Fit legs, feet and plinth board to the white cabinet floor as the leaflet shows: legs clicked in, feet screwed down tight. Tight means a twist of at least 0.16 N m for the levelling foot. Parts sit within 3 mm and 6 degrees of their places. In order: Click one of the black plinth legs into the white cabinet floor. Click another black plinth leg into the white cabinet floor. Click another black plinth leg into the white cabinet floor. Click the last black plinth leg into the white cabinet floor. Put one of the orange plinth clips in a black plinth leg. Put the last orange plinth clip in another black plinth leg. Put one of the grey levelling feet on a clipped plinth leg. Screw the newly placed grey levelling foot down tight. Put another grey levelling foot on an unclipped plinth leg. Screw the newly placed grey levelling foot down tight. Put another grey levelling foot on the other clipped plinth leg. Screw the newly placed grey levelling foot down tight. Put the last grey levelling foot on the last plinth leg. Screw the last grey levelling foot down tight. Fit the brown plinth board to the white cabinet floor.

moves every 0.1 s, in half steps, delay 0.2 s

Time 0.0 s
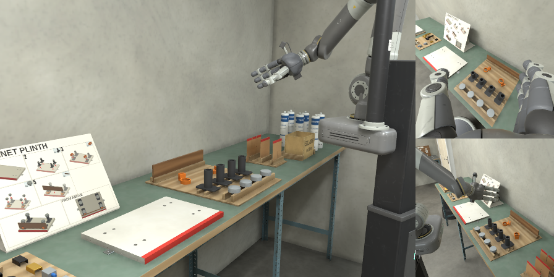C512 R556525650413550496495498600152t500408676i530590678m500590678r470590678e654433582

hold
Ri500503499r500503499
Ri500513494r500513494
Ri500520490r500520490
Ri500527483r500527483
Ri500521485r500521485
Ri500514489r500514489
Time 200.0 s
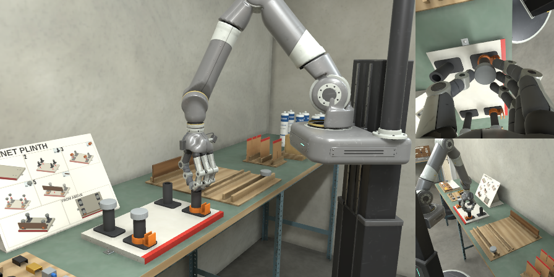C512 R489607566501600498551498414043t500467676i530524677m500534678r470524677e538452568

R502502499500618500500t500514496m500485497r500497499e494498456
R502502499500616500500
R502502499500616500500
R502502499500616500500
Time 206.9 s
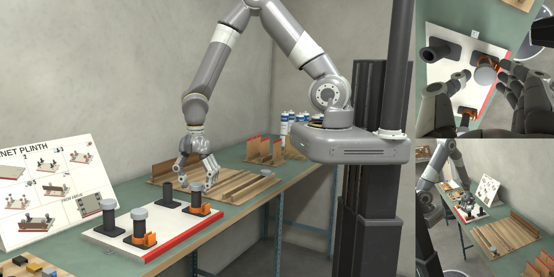C512 R489609565502600500594498467059t500458676i530539678m500540678r470539678e537454574

R500500500500498500500t500512500i500489500m500489500r500489500
R500500500500494500500t500512500m500488500r500489500
R500500500500498500500t500504499i500499500m500499500r500498500
R500500500500508500500t500507498i500499499m500497499r500499499
R500500500500526500500t500513496i500496499m500493498r500497499
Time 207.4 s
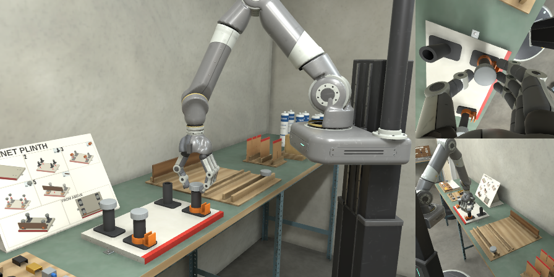C512 R489609565502600500595498469045t500465676i530530678m500534678r470530678e537454574

R500500500500546500500t500515495i500494498m500491497r500494498
R501500502500576500500t500517495i500492498m500487497r500492498
R503500501500602500500i500494499
R504498499500612500500m500486498r500496500e497492461
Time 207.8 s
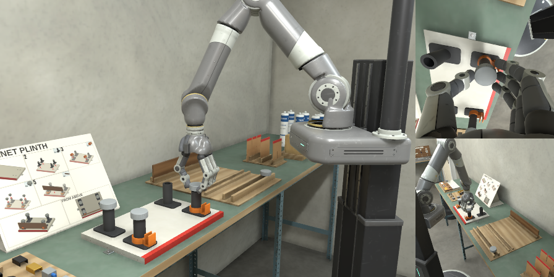C512 R489609566502600499583498445044t500468675i530527676m500535678r470527676e537454572

R503498498500614500500t500516496i500497500m500485497r500497500
R503500498500616500500m500484497
R503500498501616502500
R501500497501614502500
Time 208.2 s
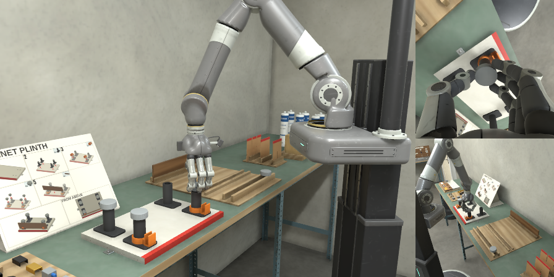C512 R489609566501600498513498401043t500469675i530521676m500535678r470522676e536453564

R501500497500614500500
R499500496500614500500
R499500496500614500500e495502443
R498500497500614500500
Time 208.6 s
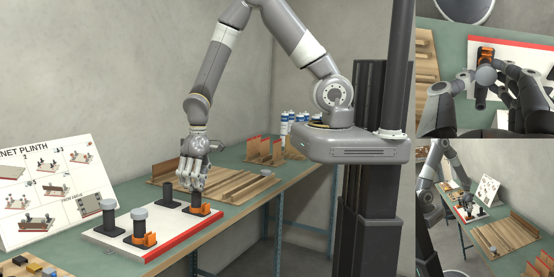C512 R490609566499600498432498427043t500469675i530521676m500535678r470521676e535452555

R498500497500614500500
R496500498502614499500
R496500498502616499500
R496500498501616502500
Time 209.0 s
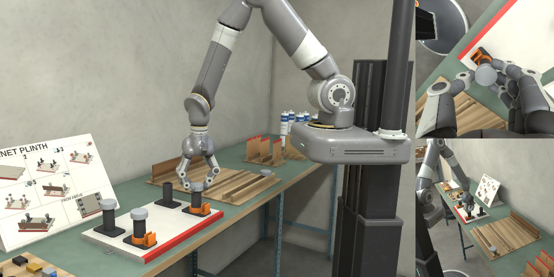C512 R491609566498600499400498505043t500469675i530521676m500535678r470521676e534454543

R496500501501614502500
R496500501500614500500
R497500502500614500500
R497500502500614500500e493532430
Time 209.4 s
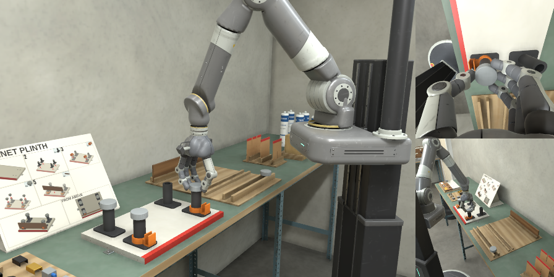C512 R490609565498600501441498580043t500469675i530521676m500535678r470521676e533457530

R498500504500616500500
R498500504502616499500
R499500503500616500500
R501500504500614500500
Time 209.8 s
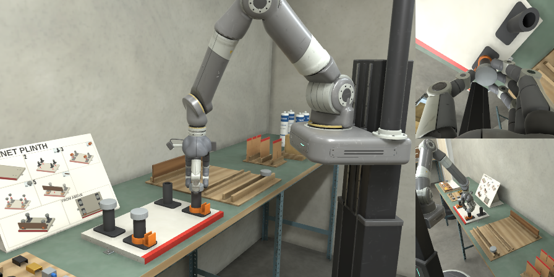C512 R490609565500600502524498597043t500469675i530521676m500535678r470521676e532465515

R501500504500614500500
R502500503500614500500
R502500503500616500500
R502500503500616500500
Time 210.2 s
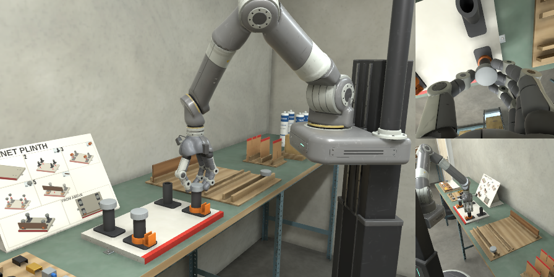C512 R489609565502600501590498544043t500469676i530521676m500535678r470521676e530474504

R504500502500614500500
R504500502500614500500
R504500502500610500500
R504500499500572500500
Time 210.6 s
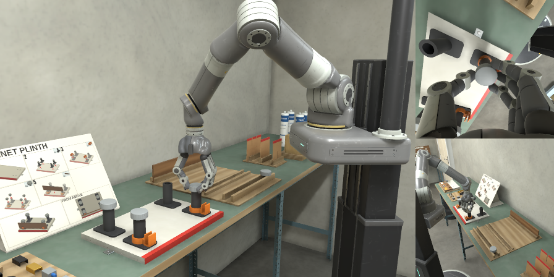C512 R489609566502600499591498458043t500469676i530521676m500535678r470521676e529486495

R503500498500526500500
hold
R503500498500500500500
Rt500513496m500487497
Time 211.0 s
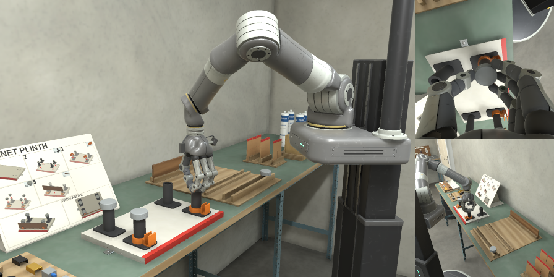C512 R489610566501600499565498424043t500469676i530521676m500535678r470521676e529490492

R503500498500504500500t500505499m500495499
Rt500499500i500501500m500501500r500501500
R502500496500484500500t500498500i500502500m500502500r500502500
R502500496500456500500t500497500i500504500m500503500r500504500
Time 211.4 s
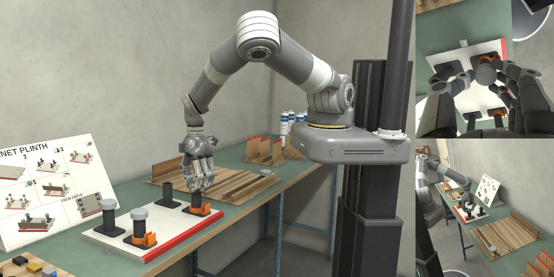C512 R489609566501600499564498423045t500468676i530521676m500536678r470521676e529490492

R502500499500424500500t500497500i500505500m500504500r500505500
R502500499500398500500t500492500i500514502m500507500r500514502
R502500499500388500500t500491500i500514502m500504500r500513502
R502500499502386499500t500495500m500499500r500511502
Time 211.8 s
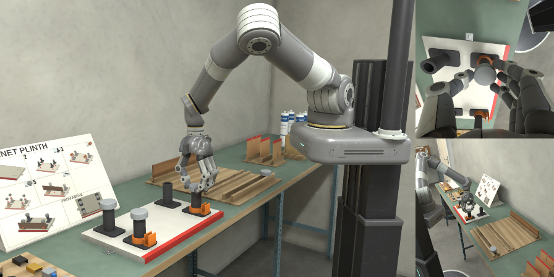C512 R489610565502600499594498467054t500463676i530528676m500540678r470528676e529483497

R502500499500386500500i500506501m500498500
R502498499500386500500e505456543
R501498502500386500500r500502500
R503500501500386500500
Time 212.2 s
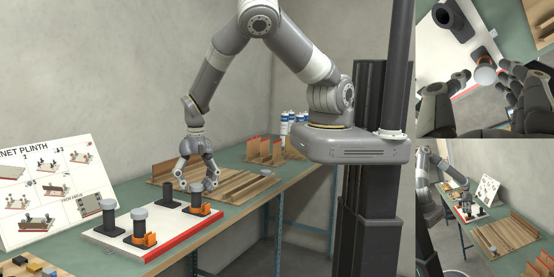C512 R490610565502600501585498552059t500458676i530539678m500540679r470538678e530472506

R501500502500386500500
R501498502500386500500
R501498502500386500500
R501500502500386500500
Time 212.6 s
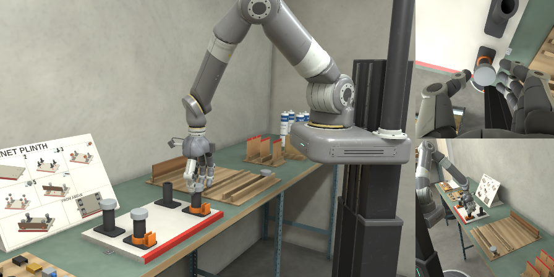C512 R490610565500600502513498599059t500458676i530539678m500540679r470539678e532463519

R501500502500388500500
R501500502500388500500
R500500500500386500500
R500498500500386500500
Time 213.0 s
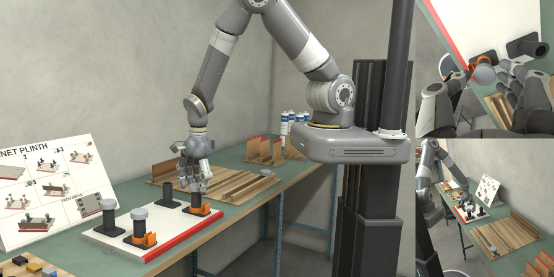C512 R490610566498600502432497573059t500458676i530539678m500540679r470539678e533456533

R501498502499388498500
R501500502499388498500
R497500502500386500500e504496545
R498500501500386500500
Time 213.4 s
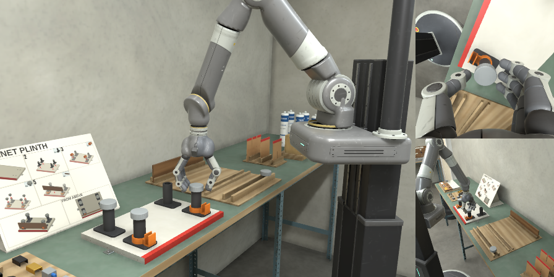C512 R490610566498600500400498494059t500458676i530539678m500540679r470539678e534453547

R500500500500388500500
R498500501500388500500
R498500501500386500500
R499500498500386500500
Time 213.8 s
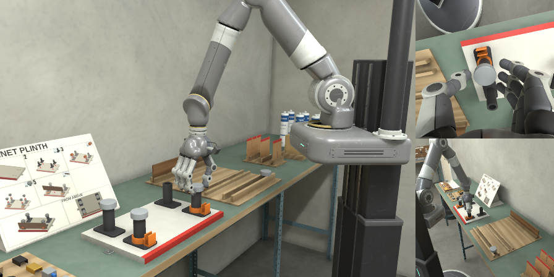C512 R490610566498600498442498419059t500458676i530539678m500540679r470539678e535453556

R499500498500388500500
R499500498500388500500e501504533
R499500498500388500500
R501500497500388500500
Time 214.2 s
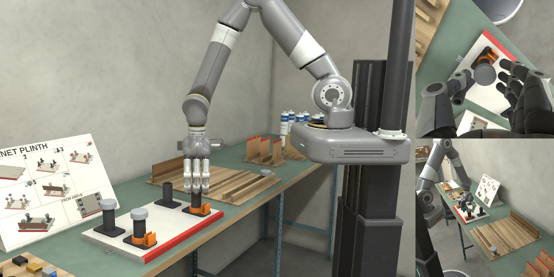C512 R489610566500600498526498403059t500458676i530539678m500540679r470539678e536453565

R502500499500386500500
R500500500500392500500
R500500500500432500500
R500500500500476500500
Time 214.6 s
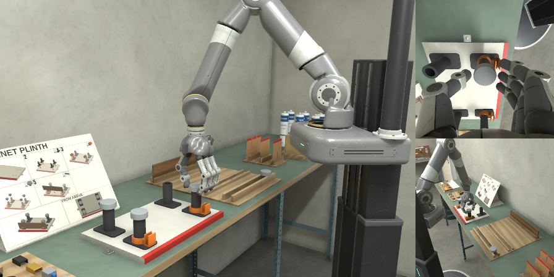C512 R490610565502600499590498457059t500458676i530539678m500540679r470539678e537455574

hold
hold
R500500500500498500500t500504500i500496500m500496500r500497500
R500500500500494500500t500512500i500488500m500488500r500488500
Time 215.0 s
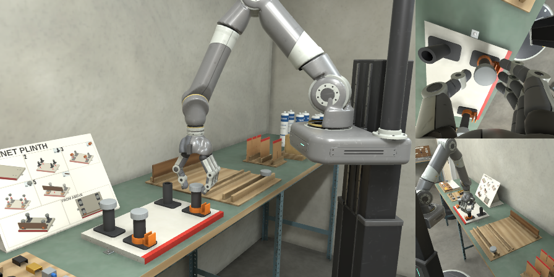C512 R489610565502600499594498467059t500458676i530539678m500540679r470539678e537455575

R500500500500498500500t500504500i500498500m500498500r500498500
R500500500500510500500t500513497i500494499m500493498r500494499
R500500500500528500500t500519494i500492498m500489497r500492498
R500500500500550500500t500525491i500487496m500485496r500487497
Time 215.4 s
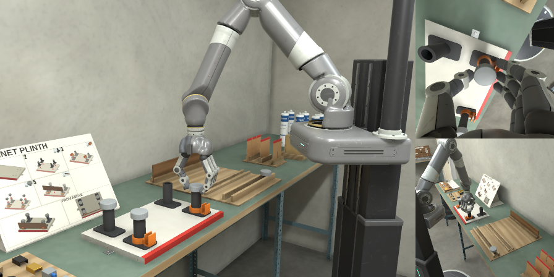C512 R489610565502600499594498467046t500465676i530533678m500535678r470534678e537455575

R502498499500578500500t500522492e496494469
R504498499500602500500t500524492i500491498m500480496r500491498
R503498498500614500500m500479495
R503498498500616500500t500524492i500495500m500478495r500496499
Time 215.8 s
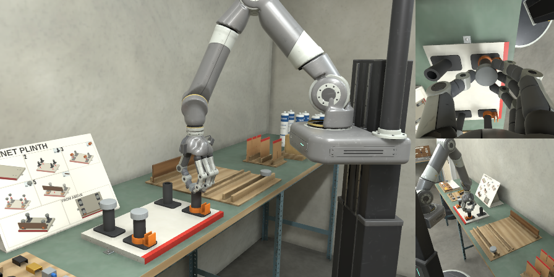C512 R489610566501600498562498421043t500470675i530520675m500536678r470521675e536454569

R504498495500616500500m500477495
R502498496500614500500
R501498494500614500500t500522493i500498499m500478495
R499498496500614500500t500520494m500479495r500501501e496500445
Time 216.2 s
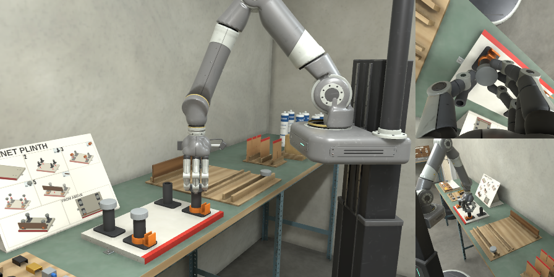C512 R490610566500600497478497402043t500470675i530519675m500536679r470518674e535453562

R499500496502614499500t500518494i500500499m500480495r500502501
R498500494502614499500t500517495i500501500m500481496r500502501
R498500497500616500500t500515495m500482496r500502501
R496500498501616502500
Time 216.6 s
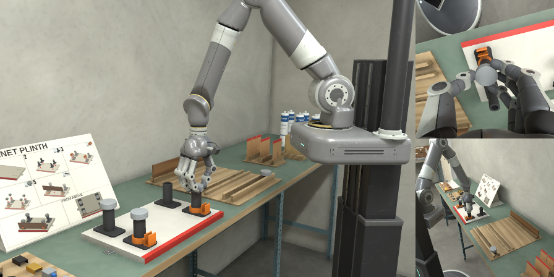C512 R490610566498600499411498454043t500469675i530519675m500536679r470519675e534453551

R496500498503614501500r500502500
R496500498500614500500t500515496m500483496
R494500499500614500500r500501500
R496500501500616500500t500516495m500482496
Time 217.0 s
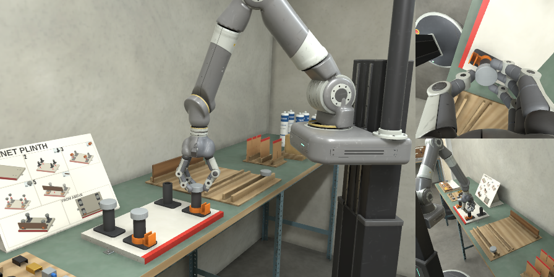C512 R491610565498600501408498539043t500469675i530520675m500536679r470521676e533455540

R496500501500616500500i500499500r500499500
R497500502500616500500
R498500504500614500500e494532427
R498500504502614499500
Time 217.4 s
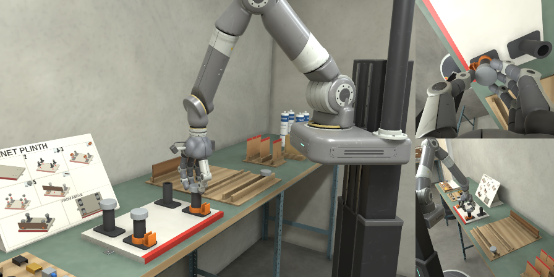C512 R490610565499600501472498596043t500469676i530519675m500535679r470521676e532459526

R498500504502616499500
R501500504501616502500
R501500504501614502500t500515495i500501500m500483496r500501500
R501500504500616500500t500515496
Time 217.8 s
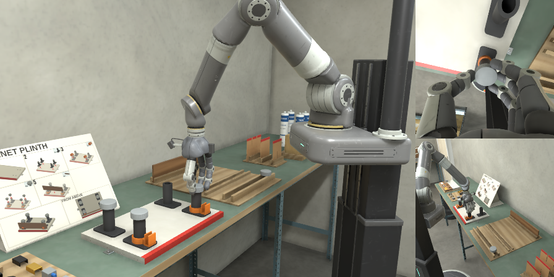C512 R490610565501600502556498583043t500469676i530519675m500535679r470520676e531468511

R502500503500616500500t500514496
R503500505500616500500t500515496
R503500505500616500500i500499500
R503502505499616498500
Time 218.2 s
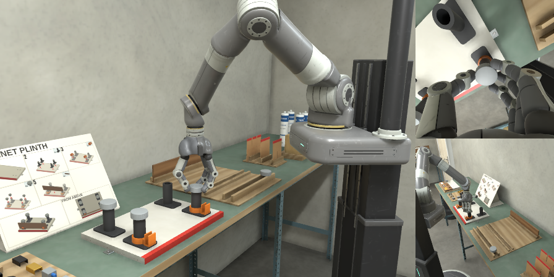C512 R489610565502600501599498510043t500469676i530520675m500535679r470521676e530478500

R505502504499616498500
R504502502500608500500
R504502499500570500500
R504502499500528500500
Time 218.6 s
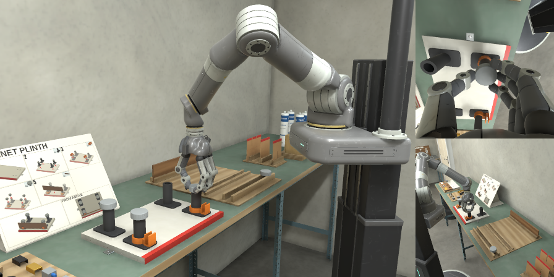C512 R489610566501600499574498433043t500469676i530519675m500535679r470521676e529489493

Rt500514496i500502501m500484497r500501501
Rt500513497
Rt500510497i500502500m500488497
R502502496499506498500t500504499i500501500m500495499r500500499
R502502496499510498500t500499500m500501500
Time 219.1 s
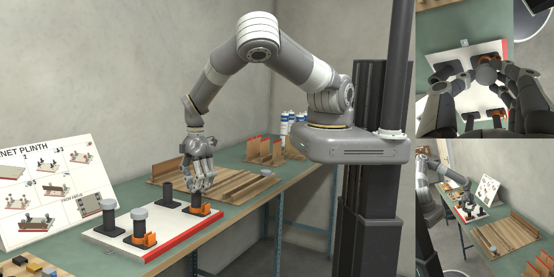C512 R489610566501600499566498425043t500469676i530518675m500535679r470522676e529490492

R503502498500508500500t500498500i500501500m500502500r500501500
Rt500497500i500503500m500503500r500503500
Rt500497500i500504500m500504500r500505500
Rt500490500i500517502m500510500r500515502
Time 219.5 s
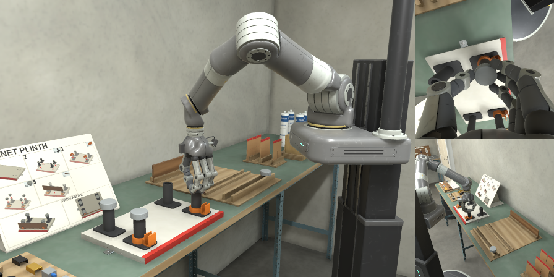C512 R489610566501600499563498422047t500466676i530519675m500537679r470522676e529491491

Rt500479499i500526502m500517499r500524502
Rt500478499i500528502m500518499r500525501
Rt500486500i500519501m500510500r500518501
Ri500510500m500502500
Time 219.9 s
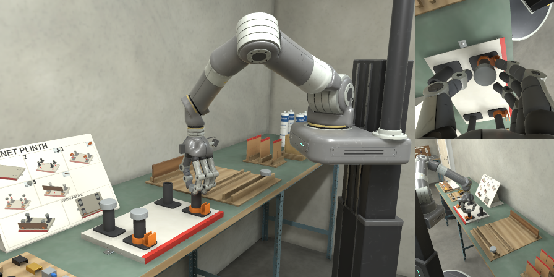C512 R490610565501600499563498422073t500453676i530539677m500550678r470541678e529491491

Rr500504500
R500494500i500502500
R500484500
R502470503500496500500
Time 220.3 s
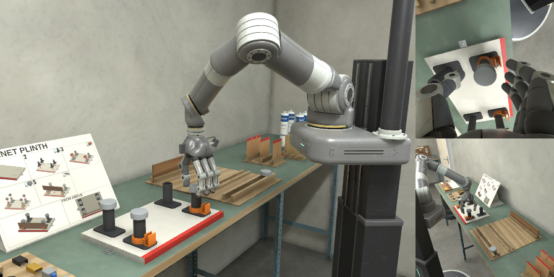C512 R490610566501600499563498422089t500443676i530553678m500555678r470554678e529491491

R509454513500488500500
R520452525500476500500
R532470544500460500500
R543488560500446500500
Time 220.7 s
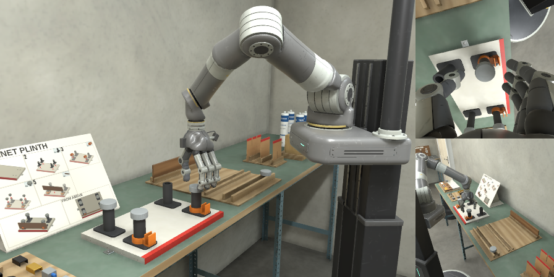C512 R491602567501600499568498427088t500443676i530554678m500555678r470554678e532483494

R552496573498432501500
R557498580498424501500
R561500582500422500500
R561500582500422500500
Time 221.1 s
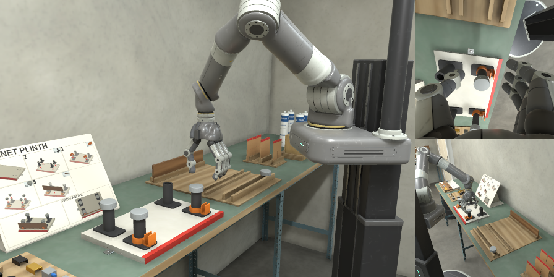C512 R501600581501600498593499464088t500443676i530554678m500555678r470554678e529471511

R561500582500422500500
R562498584501420502500
R562498584501420502500
R561500582500422500500
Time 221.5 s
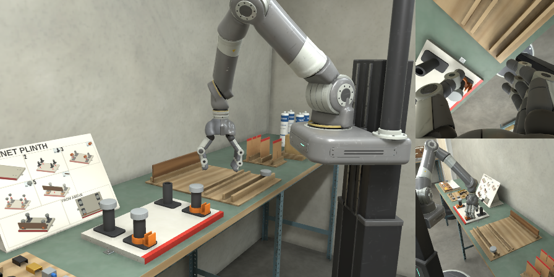C512 R515600600501600499597499524088t500443676i530554678m500555678r470554678e529460535

R561500582500422500500
R561498582501422502500
R562498584501420502500
R562500584502420499500
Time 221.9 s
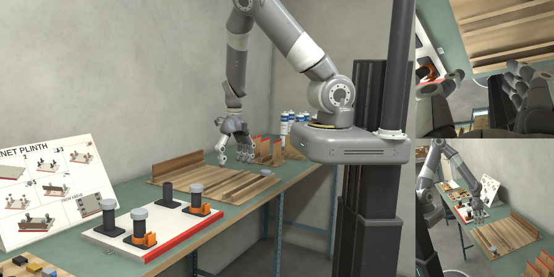C512 R528600618500600499566501576088t500443676i530554678m500555678r470554678e534454559

R561500582502422499500
R560500580500422500500
R562498584500422500500
R563498583501422502500
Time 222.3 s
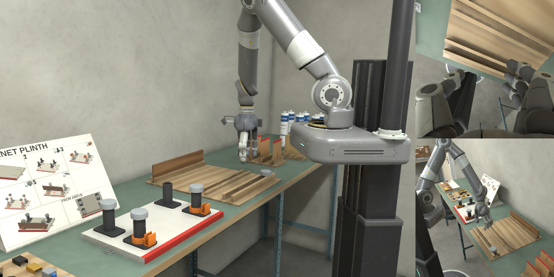C512 R542600637501600500510500600088t500443676i530554678m500555678r470554678e543452579

R563500583501418502500
R564502587500416500500e545512573
R558514579500426500500e538522571
R549532566501438502500e534528568
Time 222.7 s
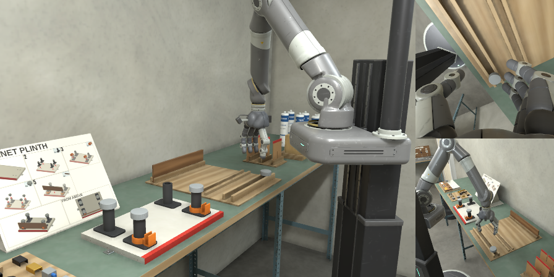C512 R556600655500600500449500586088t500443676i530554678m500555678r470554678e553454597

R535552544503458501500e523534562
R519564524503476501500
R507558510502490499500
R499540503502498499500
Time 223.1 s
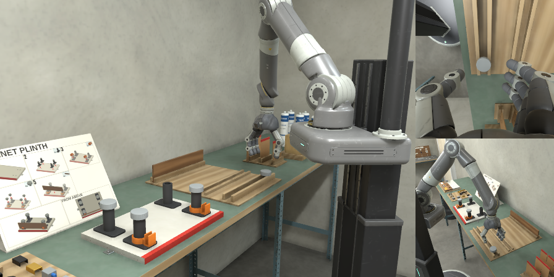C512 R565608668500600500419500558088t500443676i530554678m500555678r470554678e559461611

R499520498
R501506497
hold
hold
